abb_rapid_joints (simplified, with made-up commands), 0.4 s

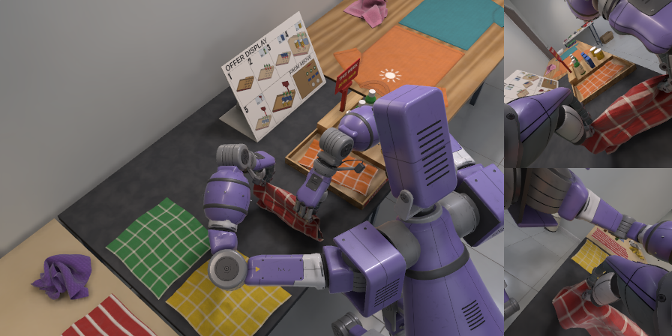R joints 135 9 -80 108 109 -61 -10, 323 167 129, 0 0 -100, -34 94 0, 0, tips 17 49 123, 21 65 124, 4 55 126, -13 56 122. L joints 116 66 -60 104 111 -81 -30, 491 228 129, 0 0 -100, -34 94 0, 0, tips 16 -43 122, 20 -57 125, 4 -55 124, -12 -52 122. Torso joints 277. Base. Camera -282 653 1256, 57 -29 -77, -48 -88 -3
T_ROB_R: MoveAbsJ [135.2,8.8,-80.5,108.1,108.8,-60.8,-10.2], v10, fine, tool0;
T_ROB_R: g_MoveTo 0.0;
T_ROB_R: Set_thumb [17.1,49.4,122.6];
T_ROB_R: Set_index [21.0,64.7,123.8];
T_ROB_R: Set_middle [3.9,54.8,125.8];
T_ROB_R: Set_ring [-12.8,56.1,121.5];
T_ROB_L: MoveAbsJ [116.4,66.4,-59.6,104.2,111.1,-80.5,-30.5], v10, fine, tool0;
T_ROB_L: g_MoveTo 0.0;
T_ROB_L: Set_thumb [15.6,-43.1,122.2];
T_ROB_L: Set_index [20.1,-56.9,125.2];
T_ROB_L: Set_middle [3.7,-55.1,124.2];
T_ROB_L: Set_ring [-12.5,-51.7,122.0];
Set_torso [276.7];
Set_base [0.0,0.0,0.0];

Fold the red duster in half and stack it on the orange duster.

T_ROB_R: MoveAbsJ [133.3,16.1,-81.3,112.3,109.4,-61.1,-14.3], v150, fine, tool0;
T_ROB_R: Set_thumb [17.3,66.5,114.0];
T_ROB_R: Set_index [20.6,58.0,121.9];
T_ROB_R: Set_middle [4.6,46.2,121.7];
T_ROB_R: Set_ring [-12.8,56.2,121.5];
T_ROB_L: MoveAbsJ [115.8,60.8,-61.0,104.6,106.7,-77.6,-26.1], v150, fine, tool0;
T_ROB_L: Set_thumb [17.5,-59.1,115.1];
T_ROB_L: Set_index [19.7,-43.7,120.1];
T_ROB_L: Set_middle [4.3,-51.2,122.2];
T_ROB_L: Set_ring [-12.5,-52.5,122.0];
Set_torso [271.8];
